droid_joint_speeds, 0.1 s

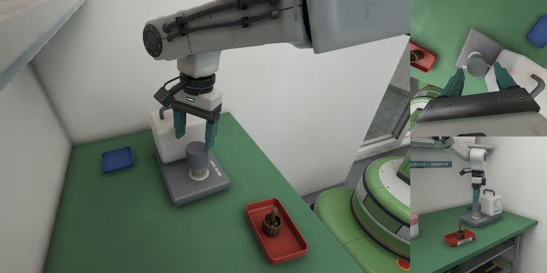R joints -38 78 106 95 -71 -71 75, 795 -98 152, 11 -3 -99, 68 -73 10, 67. Torso joints 513. Base. Camera 885 316 466, -21 -77 -60, -95 30 -5

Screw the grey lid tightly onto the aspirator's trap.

[-0.28, 0.12, -0.03, 0.67, 0.63, 0.15, -0.53, 0.28, -0.003, 0.000, 0.000, 0.00]
